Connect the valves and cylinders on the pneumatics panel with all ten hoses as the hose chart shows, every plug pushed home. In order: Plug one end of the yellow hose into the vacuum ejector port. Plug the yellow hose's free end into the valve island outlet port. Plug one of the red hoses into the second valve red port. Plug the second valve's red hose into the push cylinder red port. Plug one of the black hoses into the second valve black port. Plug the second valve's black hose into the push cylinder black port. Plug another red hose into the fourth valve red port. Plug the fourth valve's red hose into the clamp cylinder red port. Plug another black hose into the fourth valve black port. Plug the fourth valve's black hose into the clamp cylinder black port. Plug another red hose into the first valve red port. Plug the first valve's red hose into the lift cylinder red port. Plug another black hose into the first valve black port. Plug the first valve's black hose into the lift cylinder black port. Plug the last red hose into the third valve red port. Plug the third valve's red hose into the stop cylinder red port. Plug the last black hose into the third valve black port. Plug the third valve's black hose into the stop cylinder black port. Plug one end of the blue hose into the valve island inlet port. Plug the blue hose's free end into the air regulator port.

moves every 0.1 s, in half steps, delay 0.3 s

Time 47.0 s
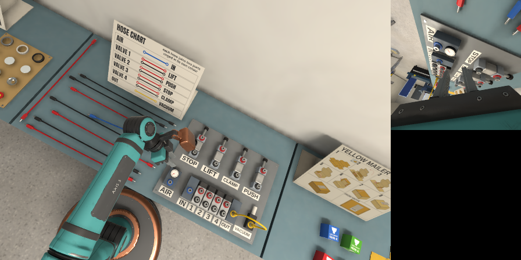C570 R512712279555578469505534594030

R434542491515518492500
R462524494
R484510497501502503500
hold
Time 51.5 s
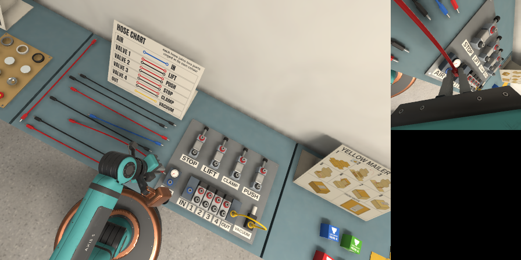C570 R504707269553584514572447545013

R547484473547524518500
R547488473544524521500
R546492475541522522500
R544494475539520521500
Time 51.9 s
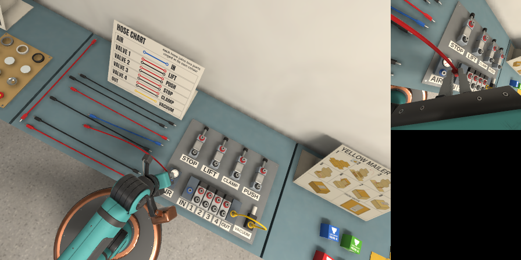C570 R513702263548581534583446513013

R545496473539520523500
R547496471538520525500
R547496471537520527500
R554496470537518529500
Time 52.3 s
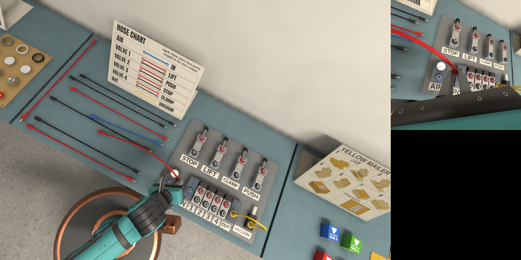C570 R521701258542577549590459488013

R562498466536516531500
R570500462536514531500
R580510461528512524500
R593520461516508514500
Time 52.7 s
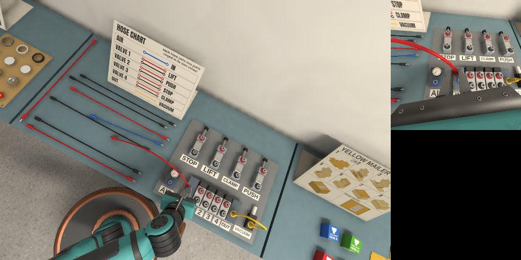C570 R529700254536571560593478471013

R594536472506504506500
R578552488
R551558500
R526554504
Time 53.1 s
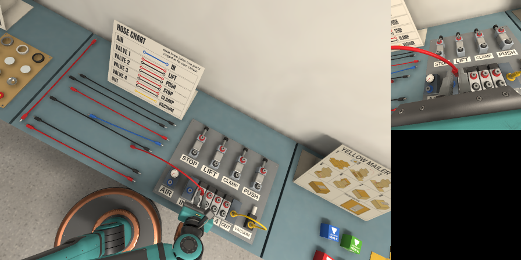C570 R546703246530564571592499461013

R508538503
hold
hold
hold
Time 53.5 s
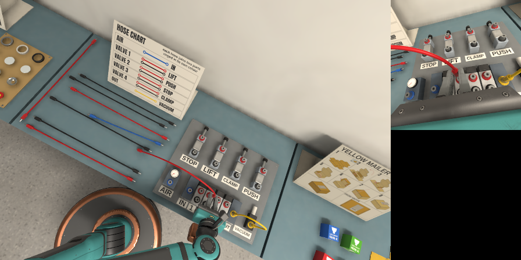C570 R556713246530564571592500461013

R498510499502500501500
R498520499
R499526497503500499500
R499524497
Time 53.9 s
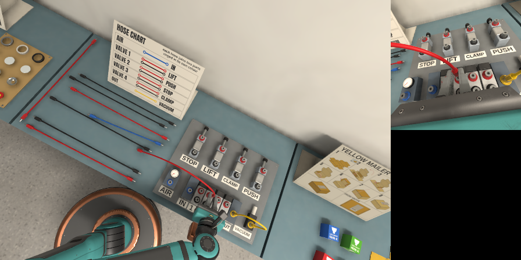C570 R556715246530564571592500461013

R499518497
R498512499
R498508499
hold
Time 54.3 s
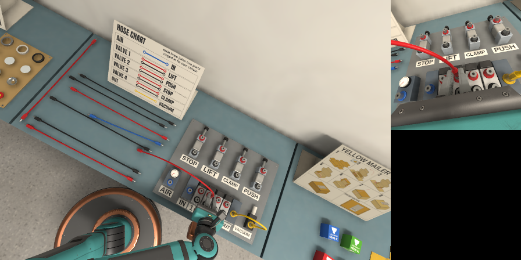C570 R556719246530563571592500461013

hold
hold
hold
R498506499497500501500
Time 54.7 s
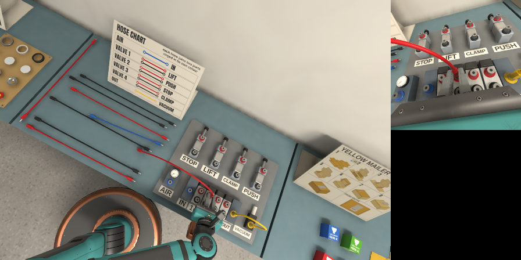C570 R556721246531563572592500461013

R498512499
R498518499497500503500
R500522500495500503500
R500522500
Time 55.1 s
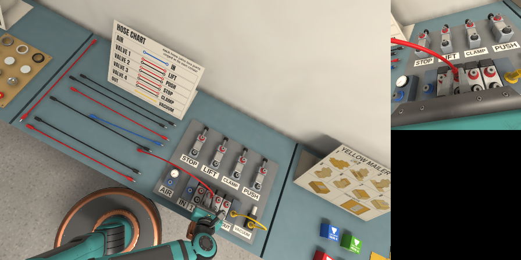C570 R556721246531563571592500461013

hold
hold
hold
R498504499497500501500
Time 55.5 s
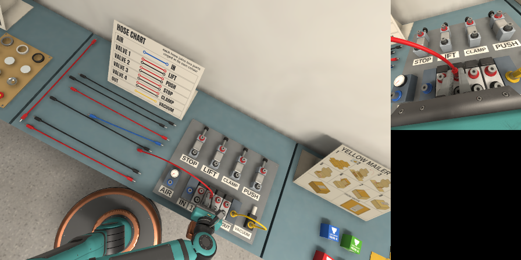C570 R556723246531563571592500461013

R498496499500500500500
R498494499
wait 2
R498496499502498501513
R497496495
R490482478
